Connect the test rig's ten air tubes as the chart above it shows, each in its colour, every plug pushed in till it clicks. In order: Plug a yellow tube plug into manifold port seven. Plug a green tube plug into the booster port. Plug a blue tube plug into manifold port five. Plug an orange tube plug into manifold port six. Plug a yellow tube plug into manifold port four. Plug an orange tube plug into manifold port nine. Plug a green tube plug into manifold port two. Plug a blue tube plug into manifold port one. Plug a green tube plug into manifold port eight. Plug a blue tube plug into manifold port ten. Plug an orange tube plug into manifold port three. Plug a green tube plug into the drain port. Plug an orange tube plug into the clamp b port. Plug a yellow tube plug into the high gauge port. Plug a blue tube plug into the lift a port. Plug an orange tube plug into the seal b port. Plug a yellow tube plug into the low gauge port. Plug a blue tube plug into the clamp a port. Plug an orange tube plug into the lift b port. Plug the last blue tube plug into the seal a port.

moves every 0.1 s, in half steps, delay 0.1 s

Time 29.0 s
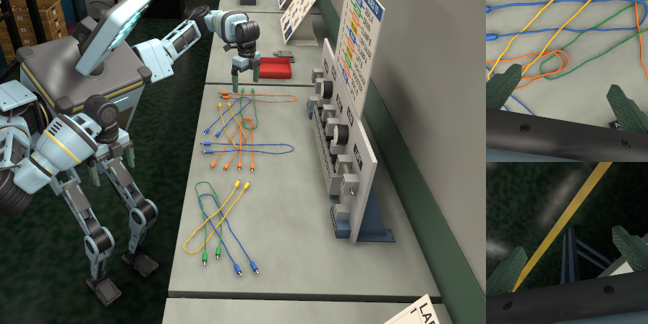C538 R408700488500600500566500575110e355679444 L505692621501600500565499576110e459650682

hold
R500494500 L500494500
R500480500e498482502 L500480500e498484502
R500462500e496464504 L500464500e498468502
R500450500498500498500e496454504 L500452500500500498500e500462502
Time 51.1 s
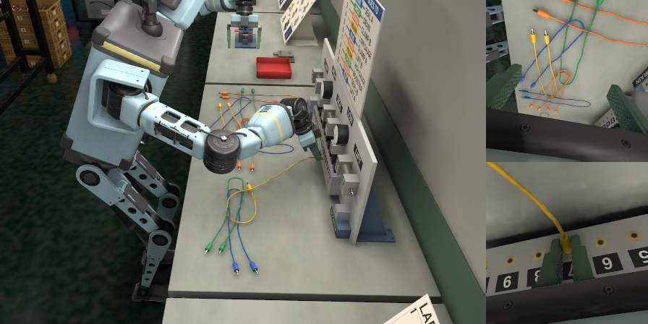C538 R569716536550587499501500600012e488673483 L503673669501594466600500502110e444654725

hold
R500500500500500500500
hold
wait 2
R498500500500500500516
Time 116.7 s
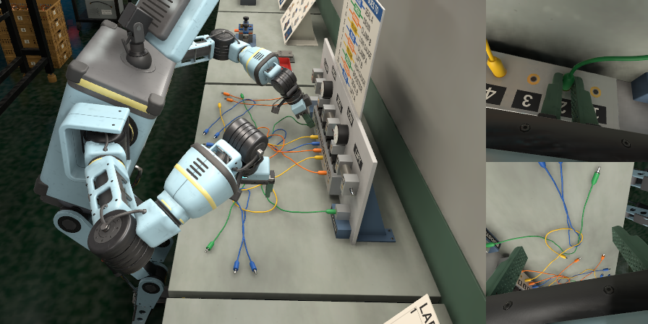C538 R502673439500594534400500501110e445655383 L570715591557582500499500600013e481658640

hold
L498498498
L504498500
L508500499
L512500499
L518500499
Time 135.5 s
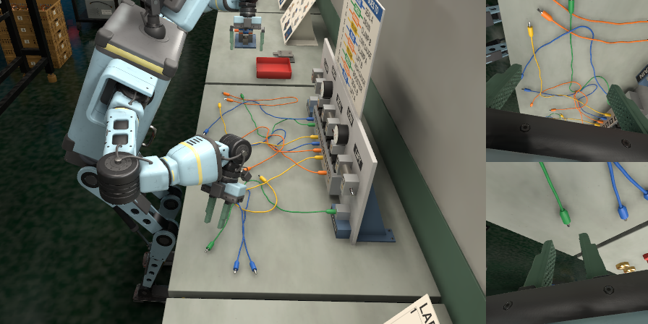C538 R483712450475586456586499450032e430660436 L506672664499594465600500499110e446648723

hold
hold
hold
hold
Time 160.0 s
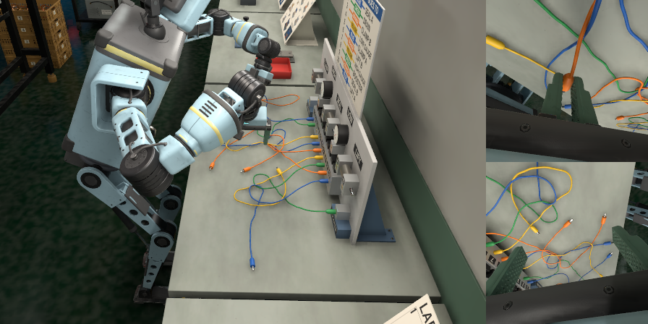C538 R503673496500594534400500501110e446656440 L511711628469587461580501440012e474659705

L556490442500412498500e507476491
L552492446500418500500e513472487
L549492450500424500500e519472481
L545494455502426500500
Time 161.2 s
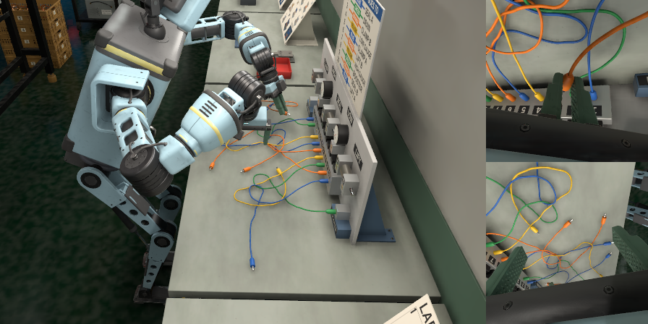C538 R503673496500594534400500501110e446657440 L545707596545587479542500591012e493654679

L568518473500456500500
L557518480500466500500
L541512487502476500500
L524506492500486500500
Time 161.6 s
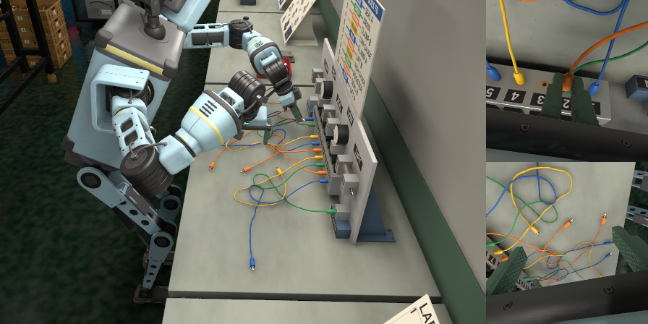C538 R503673496500594534400500501110e446656440 L559710590549587496508500600012e499657661

L510504497500494500500
L504502500
hold
hold
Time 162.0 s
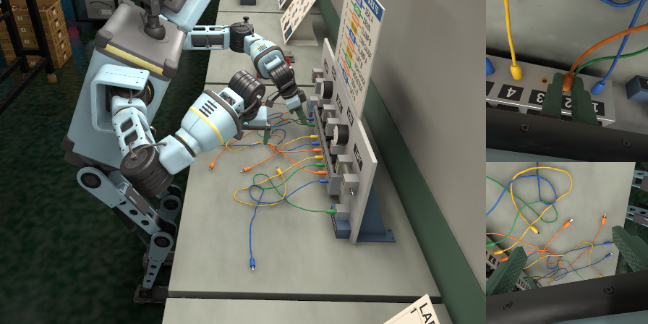C538 R503673496500594534400500501110e446656440 L563711588550587500501500600012e500657657

hold
hold
L500504494e501496492
L503510486e501498486
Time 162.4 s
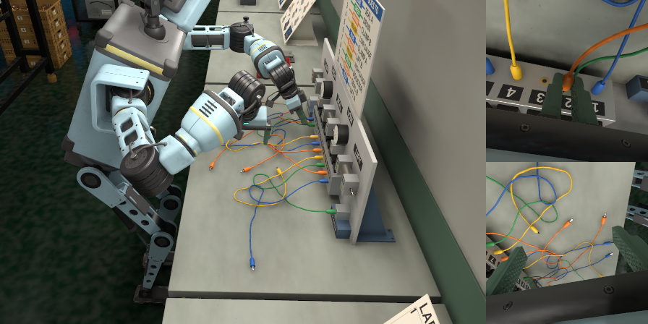C538 R503673496500594534400500501110e446656440 L563711588550587499501500600012e500657657

L504514478
L504516472
L504514474
L507512479
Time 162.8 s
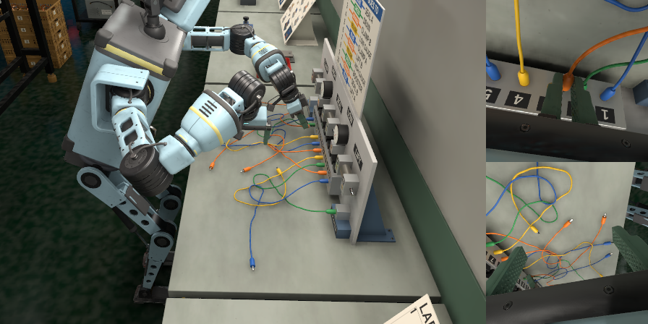C538 R503673496500594534400500501110e446656440 L563713584549587500501500600012e500658652

L507508487
L508504493
L510502497
L512500497
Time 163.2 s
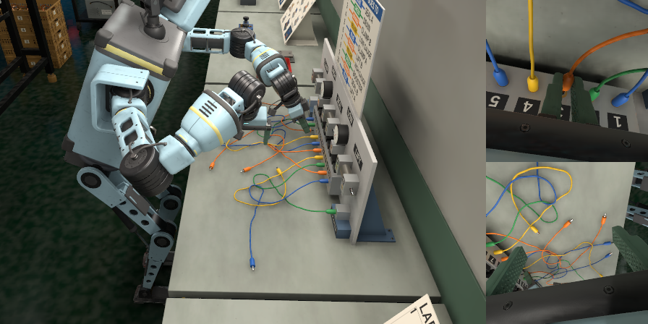C538 R503673496500594534400500501110e446656440 L565715581549587500501500600012e500660648

L512500499
L512500499
L516500501
L520500501
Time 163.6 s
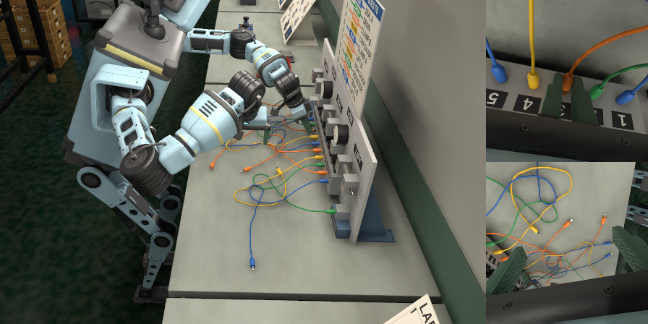C538 R503673496500594534400500501110e446656440 L567715581549587500501500600012e501660647

L520500501
L520500501
L520500501
hold
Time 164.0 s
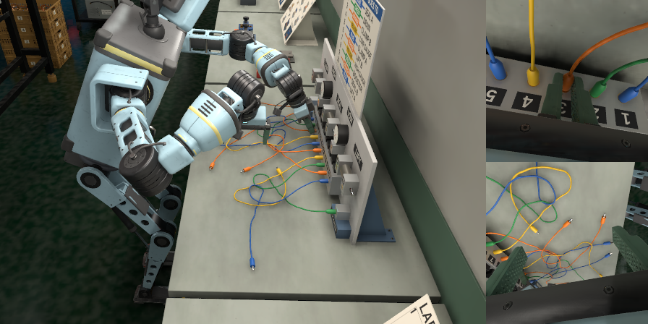C538 R503673496500594534400500501110e446656440 L569715581548588500501500600012e500660645

L504500500
L498500500
L496500500
hold
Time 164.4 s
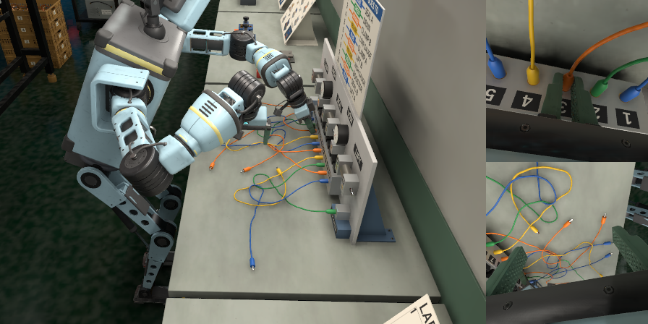C538 R503673496500594534400500501110e446656440 L570715581549587500501500600012e501660645

hold
L496500500500500500516
hold
hold
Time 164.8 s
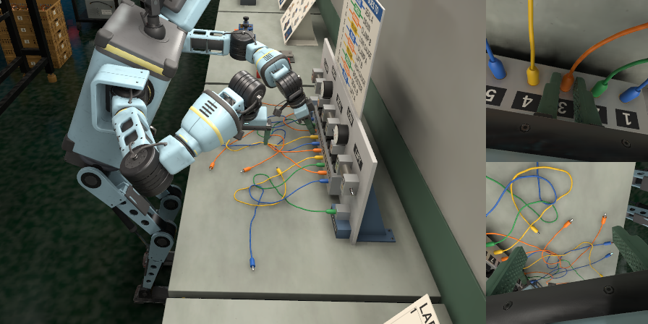C538 R503673496500594534400500501110e446656440 L569715581550587499501500600025e501661646

hold
L496494500500498500500
L486484503
L467474512500490500500e500476522
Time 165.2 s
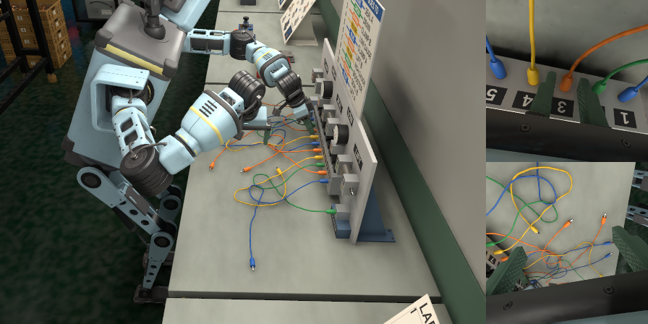C538 R503673496500594534400500501110e446656440 L568714581550587500500500600028e501660646

L444466528500478500500e499468536
L425464547500464502500e497470544
L413470568500450502500e495478546
L410476581502440500500e492482551
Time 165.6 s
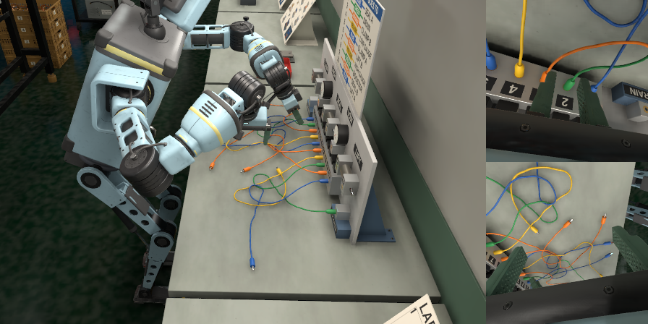C538 R503673496500594534400500501110e446656440 L555707588549587509480501598028e500655653

L410484591502436502500e491492547
L417496598500436502500e488500555
L425504604500438502500e484484557
L430512609502440502503e478462562
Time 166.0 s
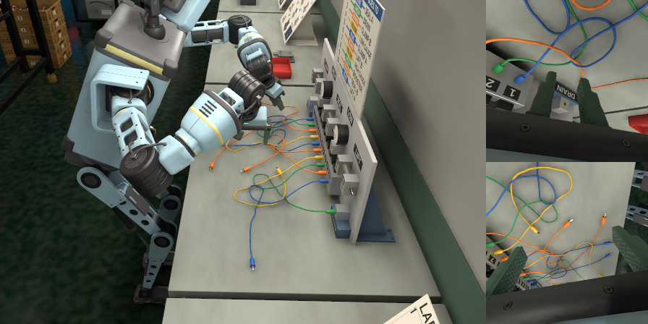C538 R503673496500594534400500501110e446656440 L536705608540587530438501579028e498652665

L436514613502440502500e474466562
L436518615502440502500e469474568
L436520615502440502500e465488571
L436520613500440502500e458502579
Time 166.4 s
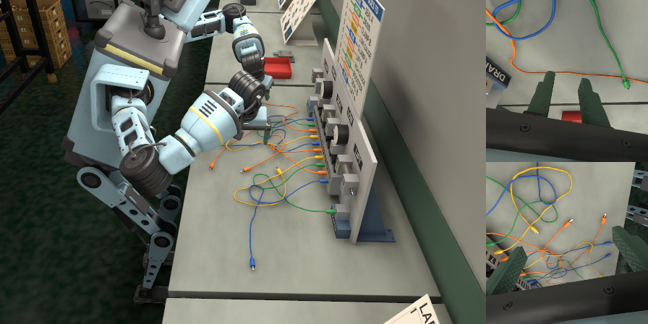C538 R503673496500594534400500501110e446656440 L522708633523586544411501545031e492646679

L438522611500442502500e452512580
L439526605502444502500
L444528592502448502500
L457526573500460502500
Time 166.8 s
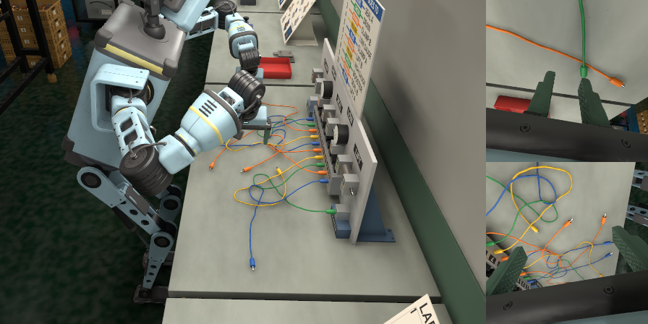C538 R503673496500594534400500501110e446656440 L509713656502587550400501504031e482648696

L470520550500474500500
L484512527500484500500
L495504510
hold
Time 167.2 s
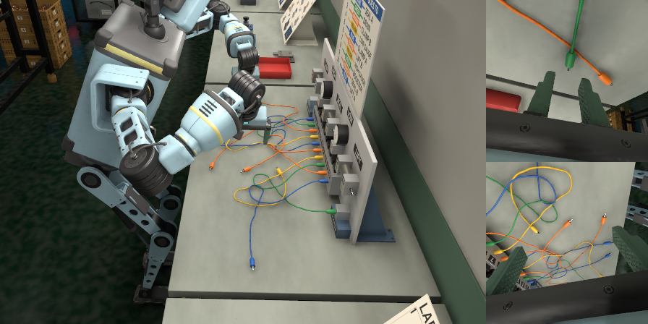C538 R503673496500594534400500501110e446656440 L504717665493587549401500486031e474651705

hold
L500508502500496500497
L500518504500492500500
L500530506502490500496
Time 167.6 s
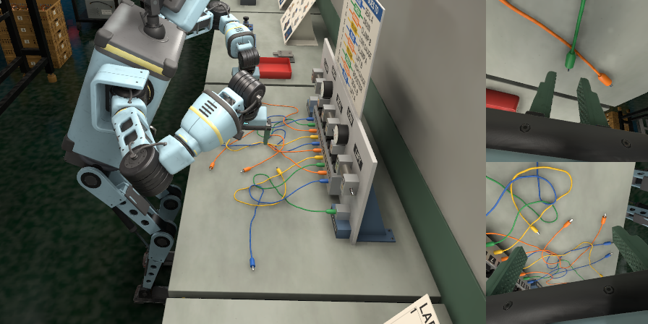C538 R503673496500594534400500501110e446656440 L504718666492587549401500483028e474652705

L503536508502488500495e506510496
L502536506500490500500
L500530502
L498522500
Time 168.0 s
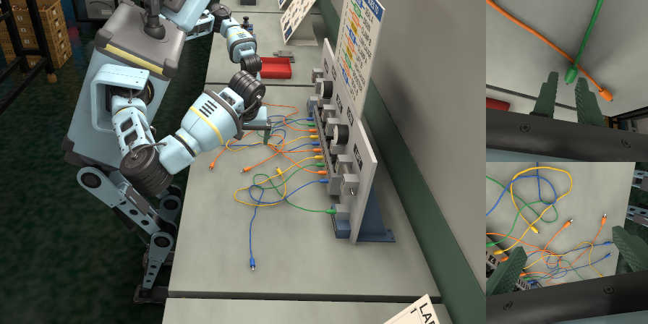C538 R503673496500594534400500501110e446656440 L504726667488586549403500476023e475654705

L498512500500500500494
L498506498
L496506498500500500483
hold
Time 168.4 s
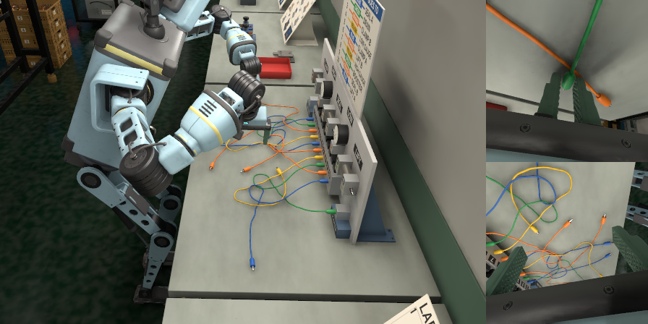C538 R503673496500594534400500501110e446656440 L503727667488586549403500476014e475656704

hold
hold
L500502500
L502486498498504500500
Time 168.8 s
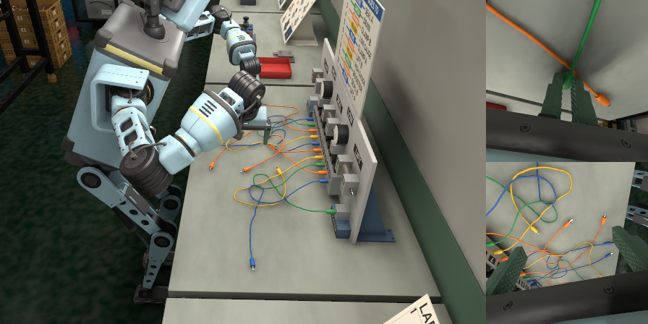C538 R503673496500594534400500501110e446656440 L503727667488586549403500476012e475656704

L506468498498508500500
L516450495500518500500
L527444490500530500500
L545450483500550500500e509466487
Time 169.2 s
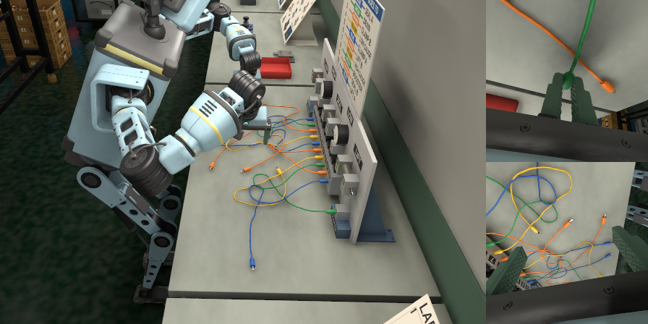C538 R503673496500594534400500501110e446656440 L506719666493587550401500486012e475653705

L564462475500568500500e509470489
L576472471500582500500e507476489
L582478466498590498500e500478496
L583480462498594498500
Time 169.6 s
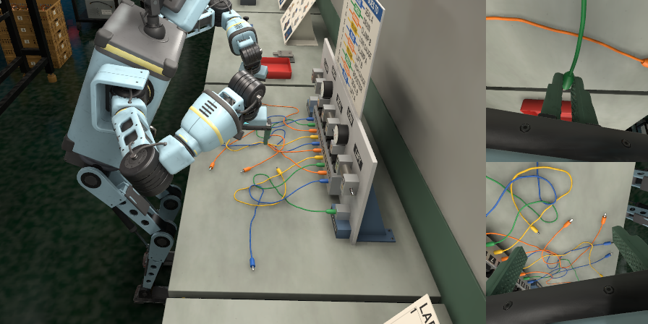C538 R503673496500594534400500501110e446656440 L520711660519587546408499539012e477647702

L583480460498594498500
L583480458498592498500
L583484460498586498500e491494509
L582494466498572498500e500498500
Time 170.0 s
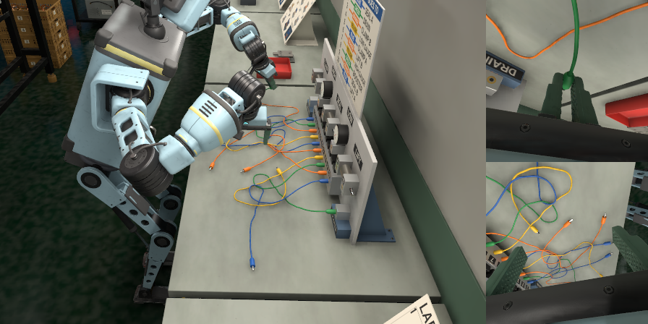C538 R503673496500594534400500501110e446656440 L538707652544587523454500589012e475645704

L580502472500558498500e511504489
L577512478500542500500e519510483
L573516485498530500500e524512476
L559520490498520500500e521510478
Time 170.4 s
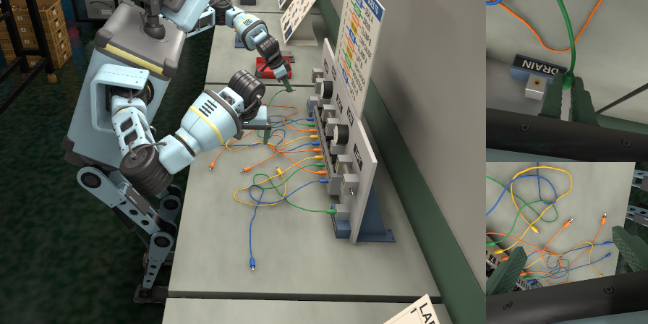C538 R503673496500594534400500501110e446656440 L555708646550587505492499600012e477645701

L544514493498512498500
L526506496500506498500
L510508499
hold
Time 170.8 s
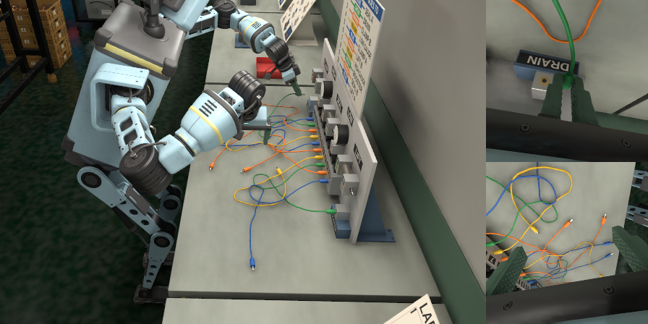C538 R503673496500594534400500501110e446656440 L563711645550586500501499600012e481647697

L500500500498500500500
hold
hold
L501504492
